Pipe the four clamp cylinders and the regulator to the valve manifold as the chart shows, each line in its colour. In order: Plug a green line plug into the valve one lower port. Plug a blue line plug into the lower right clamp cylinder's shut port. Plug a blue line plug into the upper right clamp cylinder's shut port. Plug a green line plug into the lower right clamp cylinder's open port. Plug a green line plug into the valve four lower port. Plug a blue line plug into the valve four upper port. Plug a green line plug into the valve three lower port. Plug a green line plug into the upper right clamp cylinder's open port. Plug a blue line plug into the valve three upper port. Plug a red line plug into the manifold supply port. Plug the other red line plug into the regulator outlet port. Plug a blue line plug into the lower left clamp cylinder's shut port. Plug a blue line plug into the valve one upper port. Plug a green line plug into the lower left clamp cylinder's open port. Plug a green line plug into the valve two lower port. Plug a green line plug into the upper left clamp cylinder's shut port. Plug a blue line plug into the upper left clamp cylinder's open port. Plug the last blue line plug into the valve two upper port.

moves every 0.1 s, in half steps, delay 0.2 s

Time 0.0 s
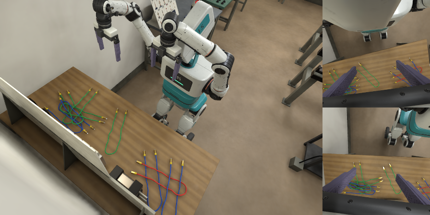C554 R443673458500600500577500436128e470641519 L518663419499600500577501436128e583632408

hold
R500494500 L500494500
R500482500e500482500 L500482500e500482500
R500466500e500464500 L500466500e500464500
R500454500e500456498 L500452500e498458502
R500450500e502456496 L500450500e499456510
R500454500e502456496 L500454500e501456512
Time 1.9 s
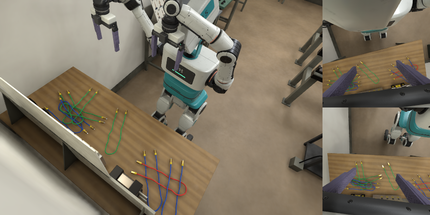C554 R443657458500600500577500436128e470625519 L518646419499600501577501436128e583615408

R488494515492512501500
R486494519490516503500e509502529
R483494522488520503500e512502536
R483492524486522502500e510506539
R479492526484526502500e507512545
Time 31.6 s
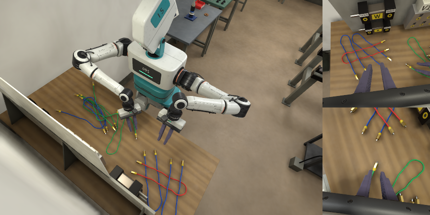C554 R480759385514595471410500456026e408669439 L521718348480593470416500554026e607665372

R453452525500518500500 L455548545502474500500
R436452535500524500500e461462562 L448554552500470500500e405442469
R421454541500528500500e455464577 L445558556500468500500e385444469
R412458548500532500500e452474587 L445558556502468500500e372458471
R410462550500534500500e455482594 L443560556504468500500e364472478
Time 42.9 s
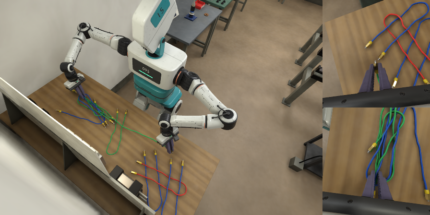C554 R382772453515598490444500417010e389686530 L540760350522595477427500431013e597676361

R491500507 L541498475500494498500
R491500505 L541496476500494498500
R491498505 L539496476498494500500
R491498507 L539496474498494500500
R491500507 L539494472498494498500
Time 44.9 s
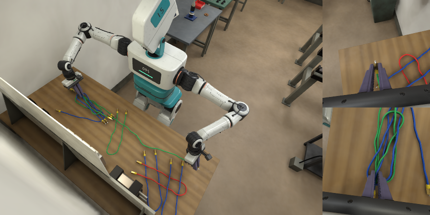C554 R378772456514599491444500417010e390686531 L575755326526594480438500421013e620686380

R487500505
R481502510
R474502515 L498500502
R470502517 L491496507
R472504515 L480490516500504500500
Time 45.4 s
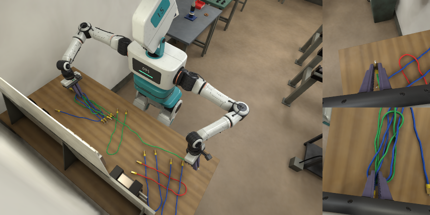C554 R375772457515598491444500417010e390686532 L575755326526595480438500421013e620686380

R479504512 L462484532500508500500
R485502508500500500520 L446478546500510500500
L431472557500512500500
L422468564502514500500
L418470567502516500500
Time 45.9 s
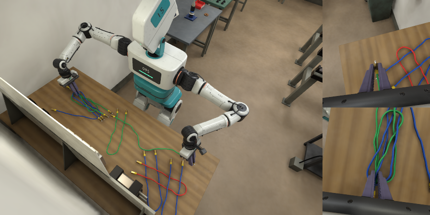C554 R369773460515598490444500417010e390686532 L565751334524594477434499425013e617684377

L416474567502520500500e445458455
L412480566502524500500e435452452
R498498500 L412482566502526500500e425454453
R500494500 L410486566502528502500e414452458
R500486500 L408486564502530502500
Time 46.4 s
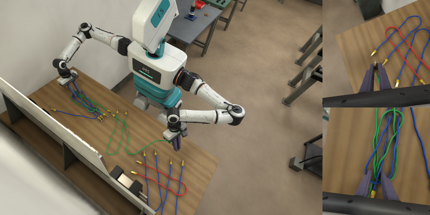C554 R369772460515598490444500417029e390687532 L541743352520594473421500439013e600673364

R500472500 L406488562502532500500
R500460500 L403494557502534500500
R500446498500502500500 L399502553504538502500e391472484
R501434492500506500500 L396506547502542502500e392478492
R505430476498518498500 L393508542502544502500e394488498
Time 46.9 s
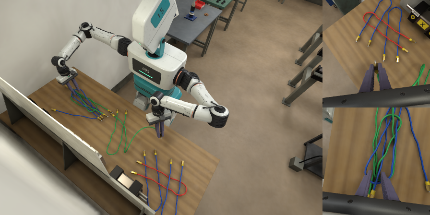C554 R369765460515598490444500417029e391687534 L516741369512594469406501466013e570662355

R507430457498532496500 L389508534502544502500
R512436433496548496500 L389510520502546502500
R519442418494562495500 L391514504502548502500
R525442420493568495500 L393518484500548502500
R530442429493570495500 L395520466500546502500
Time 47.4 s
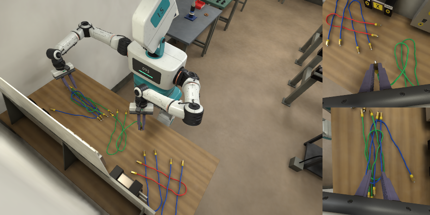C554 R370748451513598485426500433030e389684530 L490743378500595467400501503013e548661356

R539444442490572497500 L401524452502540502500e472524501
R546444453490572499500 L410530439502534502500e478526499
R552442468490572499500 L419534430500530502500e482530498
R559442479490570501500e501474494 L428538427500526502500
R564446489492568501500 L439540431500518502500
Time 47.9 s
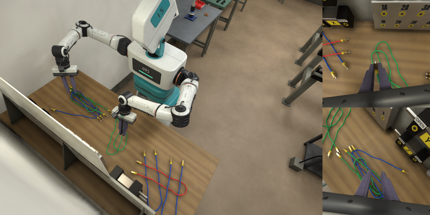C554 R381731432499596471400499500030e387679525 L460750367487595472410501543013e535670356

R561450497492564501500 L452536440498514502500
R546464501494548499500 L465530452
R530478501498530500500 L476520465498504502500
R516490502500514498500 L487510476
L494504485500500502500
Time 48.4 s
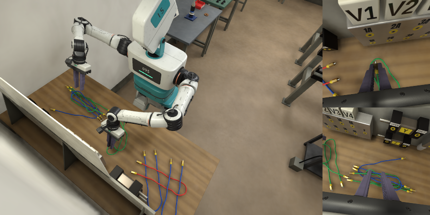C554 R396718430481593470415500552030e387671520 L447760352484595474417501555013e529677357

hold
R498500500500500500500
hold
hold
L495500489
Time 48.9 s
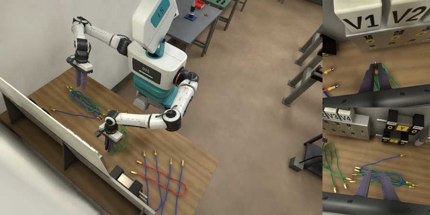C554 R397717430480593471417500556030e387670519 L446760350483595474417500556013e529678357

L488498481502500498500
L481498472504500496500
L478498465502500496500
L482500468502500498500
L485500474
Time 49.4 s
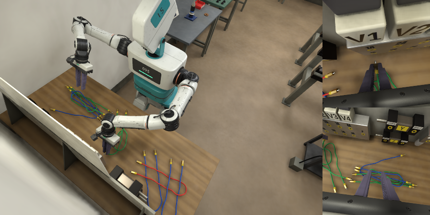C554 R397717430480593471417500556030e387670519 L443760345484596476417500556013e527679358

L484498478
L484496480
L486492478
L485492476
R500502498
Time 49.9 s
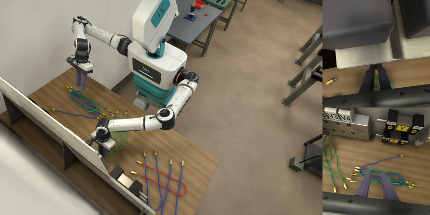C554 R398717430480593470417500556030e387670519 L439760340487597479417500556013e522682360

hold
L495494491
L498496496
L498496498
L498496498
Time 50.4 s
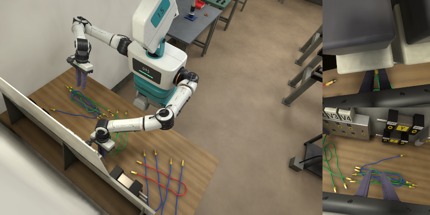C554 R397717430480593471417500556030e387670519 L439761339486597478417500556013e522682360

hold
hold
R496506502500492500500 L498496498498500502513
R489516505500482500497
R479530510500470500500 L504492504
R470540513500456498500 L509486511
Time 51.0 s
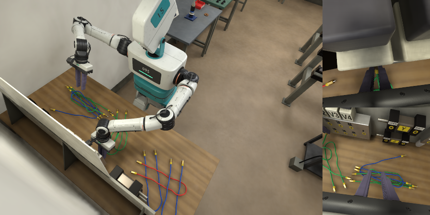C554 R396719430482593469413500550030e387672521 L439760339485596477417500556021e522682360

R464552516502444498500 L517480526
R460560520502436500500 L524472539
R458562519502432500500 L520468551500506500500
R457562521502430500500 L511468562498514502500
R457562523502430502500 L492476572496526504500
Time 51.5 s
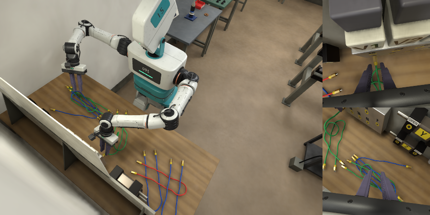C554 R386733435501594466400501499027e390683531 L443754347483596476418500557026e528676358

R457562523502430502500 L471486579493536505496
R455562523502430502500 L452492585493544507500e476488513
R455560523502432502500 L442496588493550509500
R461554522502440504500e488488466 L437500589493554511500
R468546518500450504500 L437502591494554513500
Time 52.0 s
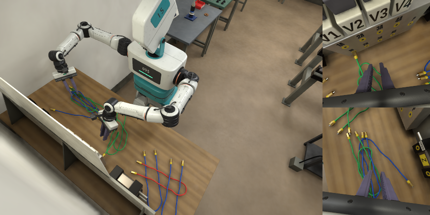C554 R374751441521595475422501438027e388684528 L434750369469593478443500582022e524672360

R474530513500464502500 L439502592496554514500
R485520510502476502500 L439506592496552516500
R494510503500488502500 L441516592498552516500
L443522592500552514500
L443526590502550514500
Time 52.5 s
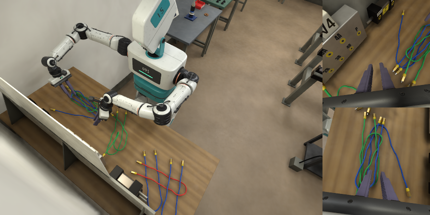C554 R369758445526595483444500417027e386682522 L418751392452587493486501599022e518676363

L446528588502548514500
L453526577503544512500
L462522564505536511500
L473518545505526509500
L483512528504516504500
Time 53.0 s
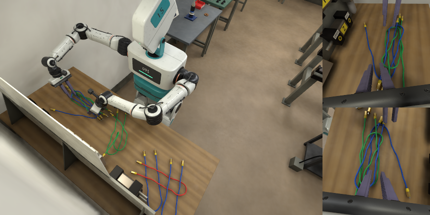C554 R368759445525595483444500417027e386682522 L403759417444580520534500594022e507690371

L492504513
L500500504500502502500
hold
L500500498
L500500502500500500490
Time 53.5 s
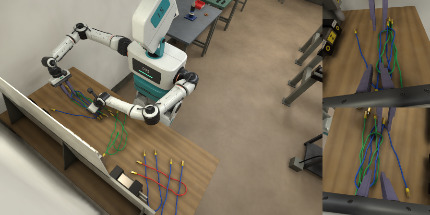C554 R369758445525595483444500417027e386682522 L401760421444579525541500591022e506693372

R500508500502498502500 L503504512500506500500
R502518500504496502500 L505508525500514500500
R504528498504492504500 L509512543500522498500
R504536496503492506500 L512514556500530498500
R504536498502494504500 L513514560500532500500
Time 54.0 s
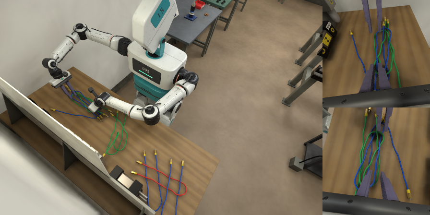C554 R369761444525596485446500416027e386682521 L402761425446579529547500588012e505694373

R502532498500496502500 L514518554500530500500
R500530500 L508520537500520500500
R498528500 L504520519500510500500
R498522502 L502518504
R500516500 L502514502
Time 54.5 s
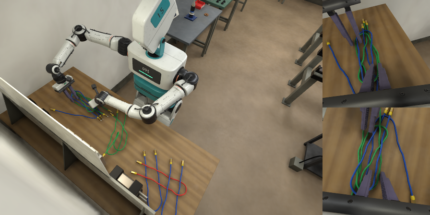C554 R369771444523597487450500413027e385684518 L405767438455579541568500574012e502701378

L500510500
R500502500 L500508500
L500512500
L500516500
L498514500
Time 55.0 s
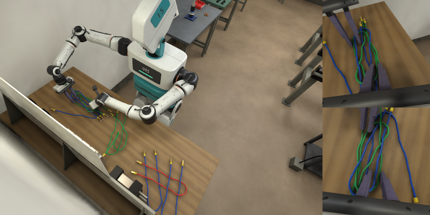C554 R369773444522597487450500413027e384684518 L405770438455579542568500574012e502703378

L500508500
L500504500
hold
hold
R500500500502500500473 L500504500500500500488
hold
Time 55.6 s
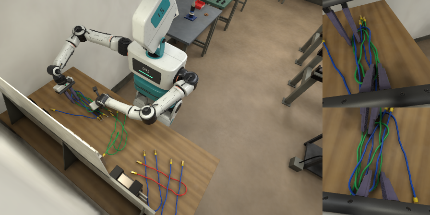C554 R369773444522597487450500413027e384684518 L405772438455579542568500574012e502704379

R500500500500500500500
hold
L500500500
R500500500
hold
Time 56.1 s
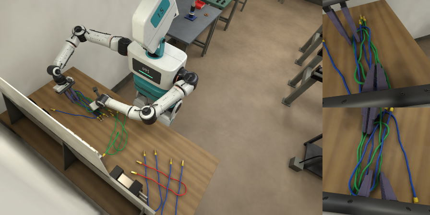C554 R369773444522597487450500414006e384684518 L405772438455579541568500574005e502704379

hold
hold
hold
R500496500 L502498496
R500488500 L507494491
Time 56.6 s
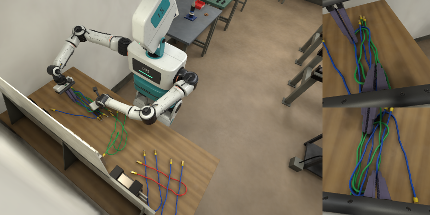C554 R369773444522597487450500414005e384684518 L405772438455579542568500574005e502704379

R500480500 L514488483500498500500
R500478500 L521484476500496500500
R500480500 L527484471500494498500e528476467
R500486500 L532484465
R498492500 L537484462498496498500
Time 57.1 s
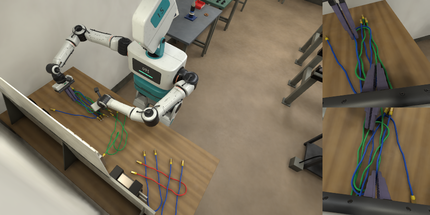C554 R370769444522597487450500413005e385683519 L409769433453579540565500576005e506701373

L539484460498496498500
R500500500 L539486460498496498500
L539486460498496496500
L541486460
L541484460498498498500
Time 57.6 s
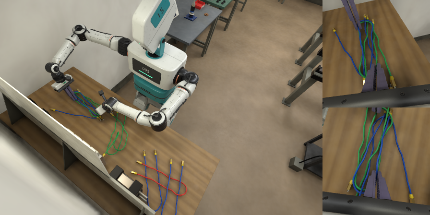C554 R369768444522597487450500413005e385683519 L418765423453580537563501578005e515697365

L541484460498496498500
L541482462498496496500
L540482464498498496500
L543482463498498496500
L543482463498498496500
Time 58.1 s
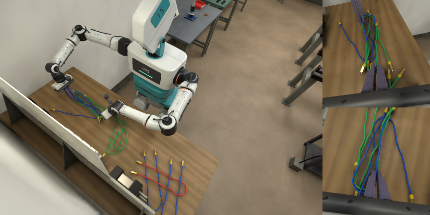C554 R370768444522597487450500413005e385683519 L430760413454581535560500580005e526692358

L543482463496498496500
L542482465e542478487
L540480466498498496500
L540476466498498496500
L540474466498498496500
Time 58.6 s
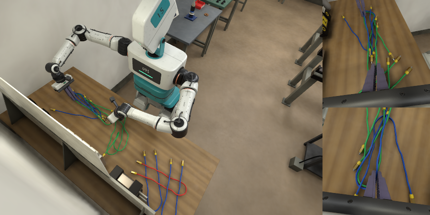C554 R369768444522597487450500414005e385683519 L442754402455584532559500581005e541687353

L540470468
L537468472498498496500
L537468472496498496500
L537468472
L537468472498498498500
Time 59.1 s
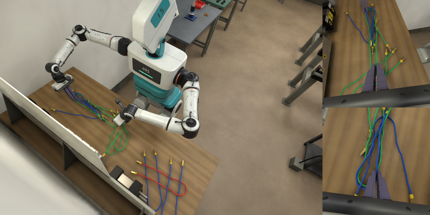C554 R369768444522597487450500414005e385683519 L452747394457585530557500582005e551683351

L533470474498498496500
L524480481
L515488488
L509494493
L502498498
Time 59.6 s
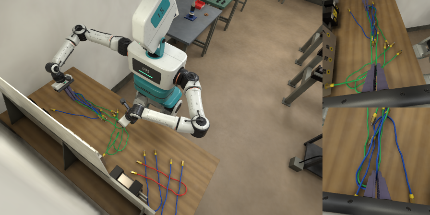C554 R369768444522597487450500414005e385683519 L461740387458586529556500583005e562679351

hold
hold
hold
hold
L504494496498498500500
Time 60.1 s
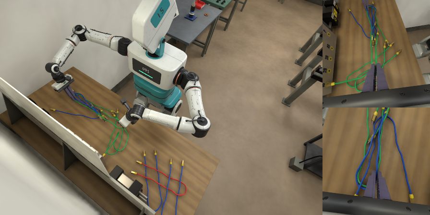C554 R369768444522597487450500414005e385683519 L461739387459586529556500583005e562679351

L509486491498498498500
L518476482498500498500
L525470477498500496500e520480504
L527464473498500496500e524478505
L529462471496500496500
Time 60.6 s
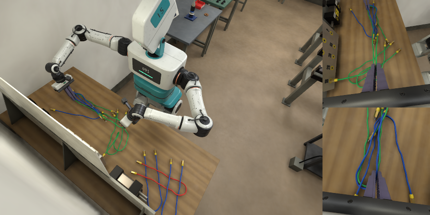C554 R370768444522597487450500413005e385683519 L465735384460587527555500583005e566677352

L529462471496500496500
L529460473497500494500
L527454479497502494500
L524448483497500494500
L523440489497500494500
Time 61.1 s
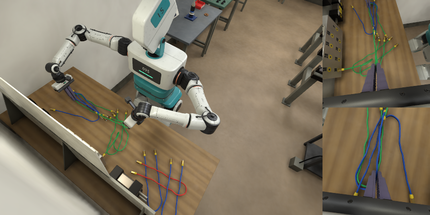C554 R370768444522597487450500414005e385683519 L472725377463590525556500583005e571673353

L523434497497500494500
L520432500497500494500
L518432504495500493500e497460512
L513432510495500493500e492456513
L510434517497500494500
